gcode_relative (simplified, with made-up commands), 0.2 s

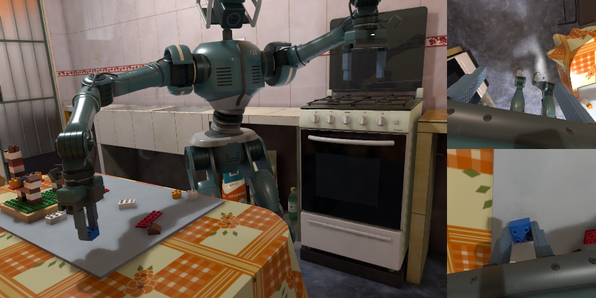R 468 -573 60, 1 0 -100, -82 57 -1, 30. L 515 213 373, 0 0 -100, 0 -100 0, 110. Base. Camera 1267 -522 411, -91 35 -23, 37 93 -6

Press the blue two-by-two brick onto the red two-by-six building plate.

T1 G91 G1 X-19.2 Y32.1 Z11.2 A-0.3 B-0.3 C-1.3 S0.0
